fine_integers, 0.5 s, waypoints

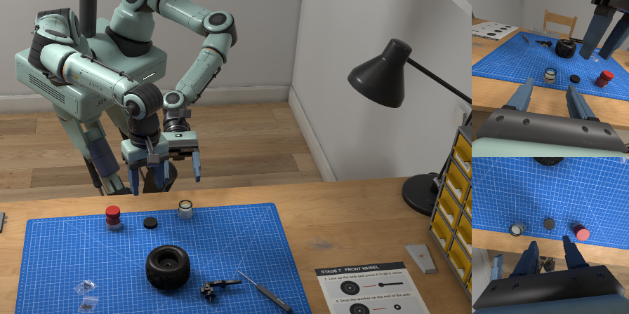R 471 -406 861, 0 0 -100, -43 -90 0, 48. L 472 -277 811, 67 -67 -34, -71 -71 0, 66. Camera 1288 -1287 1798, -45 68 -58, 81 58 5
47128,-40602,86150,-30631,6973,-50,4845,47169,-27665,81075,20909,-8619,14679,6556

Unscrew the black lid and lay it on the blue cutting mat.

46433,-40247,87825,-30628,6946,-14,4845,47150,-27676,81125,20911,-8620,14696,6556
